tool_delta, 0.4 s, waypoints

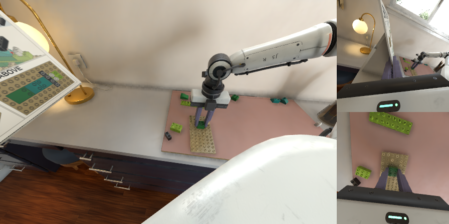R 147 402 328, 0 100 0, 99 0 -10, 30. L -408 55 -34, 29 22 93, 85 -50 -15, 3. Base. Camera 440, 0 71 70, 100 0 0

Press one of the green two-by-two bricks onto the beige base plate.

R500500506500500500470 L501500501499501500497 B500500500
